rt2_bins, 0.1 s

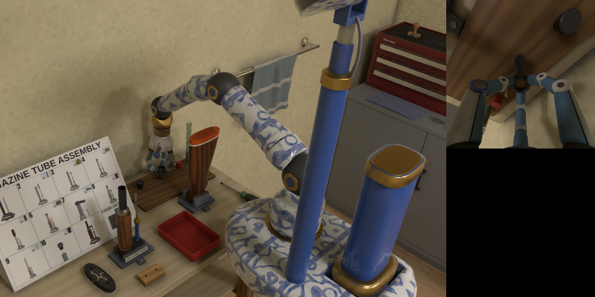R 654 -14 43, 1 0 -100, 99 17 1, 27, tips 0 -21 146, 19 11 145, -18 11 146. Base. Camera -488 926 1095, 56 -62 -54, -71 -70 7

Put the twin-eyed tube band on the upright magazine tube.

0 126 127 142 128 129 140 234 128 128 128 128 128 128 128 128 128 128 128 128
